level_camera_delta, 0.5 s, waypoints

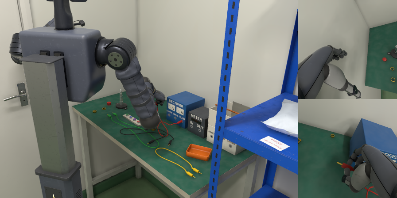R 42 690 1520, -11 96 27, 92 -1 40, 0, tips 18 37 105, 18 58 107, 7 45 63, -10 43 56, -22 42 51. L -424 382 1673, 0 100 0, -29 0 -96, 96, tips 15 12 123, 21 -106 124, 4 -106 125, -13 -107 122, -28 -104 102. Base. Camera 785, 0 39 92, 100 0 0

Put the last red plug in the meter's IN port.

R536457383503560501500t501513493i502488493m500500500r499500500l501500500 L500500500 B500500500
